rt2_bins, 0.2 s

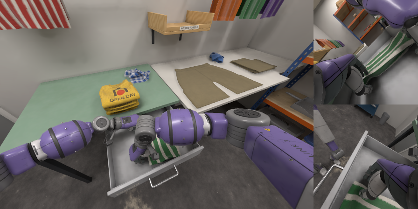R 355 46 730, 10 -40 -91, -21 89 -41, 34, tips 15 22 124, 21 71 125, 4 71 125, -12 72 121. L 525 92 728, 31 -31 -90, -30 87 -40, 33, tips 15 -23 124, 21 -71 125, 4 -71 125, -12 -71 122. Base. Head 0 45. Camera 186 0 1250, 71 0 -71, 0 -100 0

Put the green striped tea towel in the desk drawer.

0 126 134 134 128 128 128 165 128 128 128 128 128 128 128 128 128 128 128 128 124 134 134 128 128 128 167 128 128 128 128 128 128 128 128 128 128 128 128 128 128 128 128 128
